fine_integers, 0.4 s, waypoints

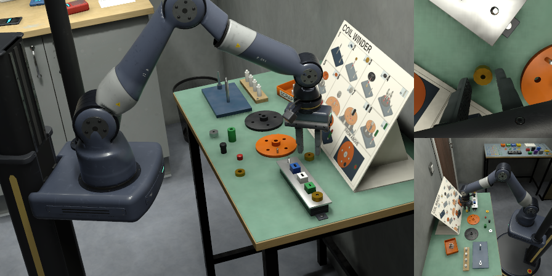R 570 116 33, 0 0 -100, -98 18 0, 34. Base. Camera 694 -1389 968, -22 84 -50, 98 19 -10
57015,11600,3316,20060,-24166,34,3413,0,0,0

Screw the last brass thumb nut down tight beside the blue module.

57015,11600,1516,20030,-24213,30,3413,-14,-9,-1
